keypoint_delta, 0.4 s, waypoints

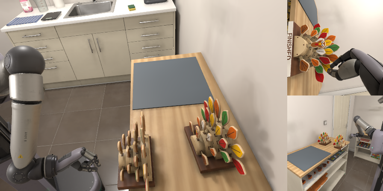R -209 554 299, 70 70 -15, 61 -47 64, 0, tips 13 31 104, 14 46 105, 6 37 62, -9 34 55. Base. Camera 712, -7 67 74, 99 11 0

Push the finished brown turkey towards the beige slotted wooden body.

R500556560490513533491510529t501510497i502491497m500500497r500500497 B500500500
